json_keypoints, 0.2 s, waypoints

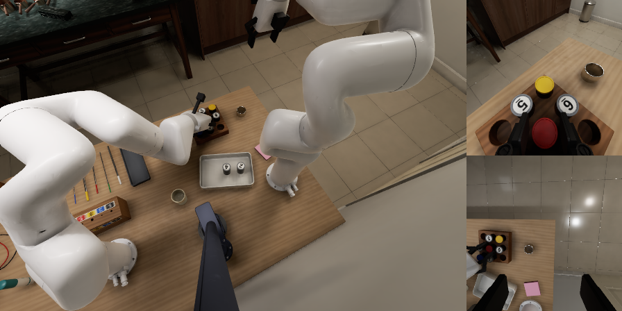R 466 -432 1106, 11 11 -99, 1 -99 -11, 89. L 416 -154 872, 49 -54 -68, -75 -67 0, 41. Camera -105 -28 1587, 39 -20 -90, -45 -89 0
{"right": {"points": [452.5, -445.3, 1225.0, 465.0, -378.1, 1112.3, 466.3, -486.5, 1100.6]}, "left": {"points": [357.7, -88.7, 954.4, 393.3, -174.4, 872.4, 439.0, -133.5, 872.4]}}

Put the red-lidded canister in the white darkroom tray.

{"left": {"points": [357.8, -89.0, 953.7, 407.7, -161.8, 871.7, 424.6, -146.7, 871.7]}}
